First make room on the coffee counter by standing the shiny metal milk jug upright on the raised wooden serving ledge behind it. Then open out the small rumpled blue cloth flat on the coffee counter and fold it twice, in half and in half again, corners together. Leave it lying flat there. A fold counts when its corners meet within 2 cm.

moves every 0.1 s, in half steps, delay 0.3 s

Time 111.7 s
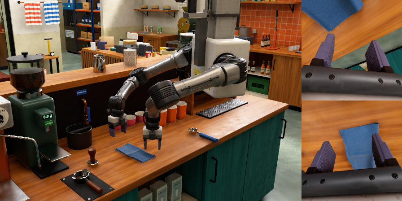C518 R453681656500600500570500572070e478617730 L501683616500600500600500493060e512591549

R516462570 L487518510500536500497e499520510
R516460570 L486518508500536500500e499518510
R515460568 L486520508500536500497e493508519
R515462568 L488520507500536500500e493508519
R516462570 L488518507500536500500e497512511
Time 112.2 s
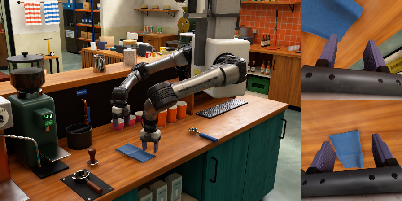C518 R456672672500600500570500572070e482612746 L498688619500600500593500462050e510594553

R516462570 L491520508500534500500e501520509
R515462568 L491526508500528500500e504528507
R513462564 L493534504500516500500e511542503
R515466559 L498540501500504500497
R511476545 L502534496501500502497
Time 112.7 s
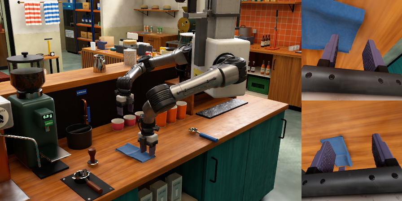C518 R460662688500600500570500572070e489603764 L495693621500600500577500436047e509597557

R506486529 L508520493501500502497
R502492511 L521508473
L536502459500502500500
L546502453499504498500e535512446
L548502452499504498500e544516441
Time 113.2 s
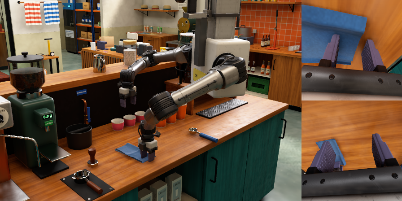C518 R464654702500600500569500572070e497596775 L494701621500600500572500431044e511605558

L550502451
L549502449500502500500
L541504459505504504500e547508446
L531506470511502510500e561522442
L521508480518500517500
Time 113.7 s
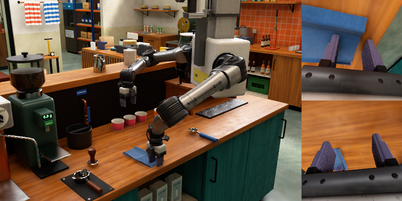C518 R464654702500600500570500572070e498596776 L507701608500600500570500429044e520607545

L512510488523500523500
L508510493527500526500
L509510495527500526500
L509510495527500526500
L507510496527500526500
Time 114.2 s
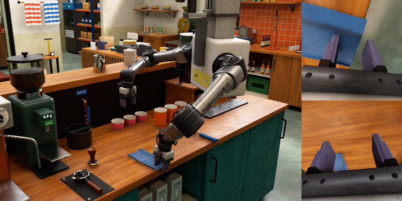C518 R464654702500600500570500572070e498596776 L512703602485598515568521429044e534611530

L507508496526498527500
L507508496526498527500
L504508495527500526500
L504508495527500526500
L504508495527500526500
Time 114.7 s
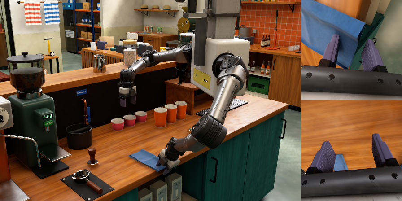C518 R464654702500600500570500572070e497596776 L513704600463584538559554439044e554618521

L503506498527500526500
L503506498527500526500
L503506498526500527500
L503504498526498527500
L502502496527498526500
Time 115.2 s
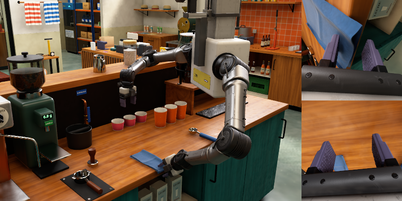C518 R464654702500600500570500572070e497596776 L514706600446561558542579456044e577629520

L501498497527498526500
L499494498526498527500
L500492500526500527500
L500492500527500526500
L499492498522498522500
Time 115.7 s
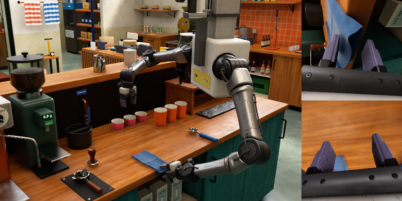C518 R464654702500600500570500572070e497596776 L515706599434531569522595478044e603645533

L497494499517498516500
hold
L500498500502500503460
L503494498501500502460
L505492497500500500460
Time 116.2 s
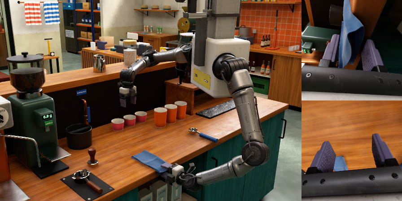C518 R464654702500600500570500572070e497596776 L514704599431504572503600497044e609653546

L504490495
L503490493500500500465
L504492495500500500500
L503494498
L502496499
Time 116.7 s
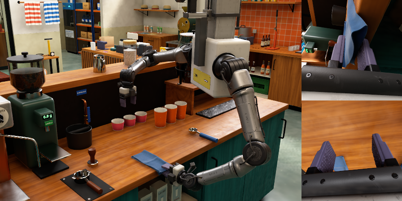C518 R464654702500600500570500572070e497596776 L515702598431503572502600497022e610653545

hold
hold
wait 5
L496490505494500494500
L492480510487500487500
L485472514481502481500
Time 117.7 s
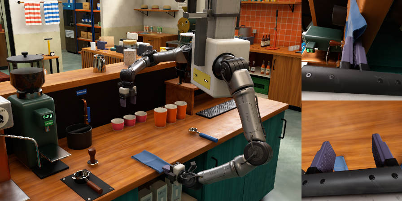C518 R464654702500600500570500572070e497596776 L516701598431503572502600497003e611652544

L483466518477502477500
L481462519474500476500
L483464518476500475500
L483470515477500477500
L482474513479500480500
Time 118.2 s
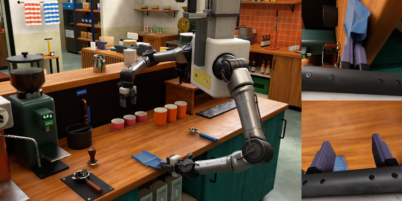C518 R464654702500600500570500572070e497596776 L513694602433525570517597482003e606645534

L483480515480500479500e394438464
L486484515477500477500e394442475
L484486517473502474500e393446490
R500498500 L483486518472502473500
L480488521473500472500
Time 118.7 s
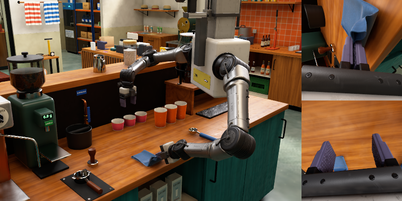C518 R464654702500600500570500572070e497596776 L508687606440551562536586464003e581628519

L480488521474500473500
L482490520473502474500
L481492519473500474500
L479494520474500473500
L480498521473500472500
